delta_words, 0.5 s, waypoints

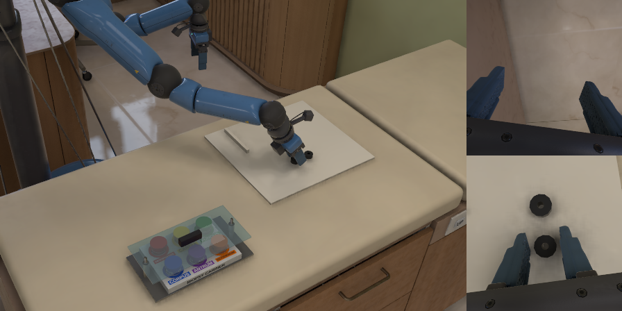R 232 1111 1361, 41 87 29, 57 0 -82, 38. L -86 1109 1906, 0 100 0, -30 0 95, 94. Base. Camera 1925, 2 63 77, 100 -4 0

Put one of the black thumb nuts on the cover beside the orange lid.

R down 3 close 16 L right 0 B500500500
